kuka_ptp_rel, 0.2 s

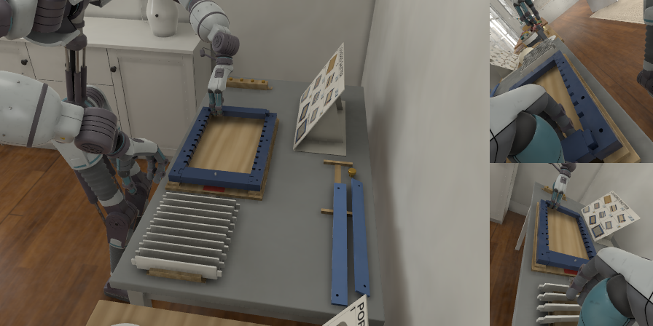R joints 73 107 -91 126 116 -40 -62, 339 -453 991, 0 -1 -100, 48 88 -1, 50, tips 22 23 153, 30 93 155, 6 93 154. L joints 41 68 -64 124 83 -47 -50, 401 199 858, 5 -1 -100, 0 100 -1, 34, tips 21 -31 153, 29 -85 154, 6 -85 154. Torso joints 554. Base. Camera 757 -1329 1736, -13 80 -59, 99 16 0

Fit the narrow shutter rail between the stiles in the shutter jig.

R: GRIP(49.3)
L: PTP_REL {A1 -0.20, A2 -0.46, A3 -0.24, A4 -0.70, A5 -0.15, A6 -0.18, A7 -0.14}
L: GRIP(18.9)
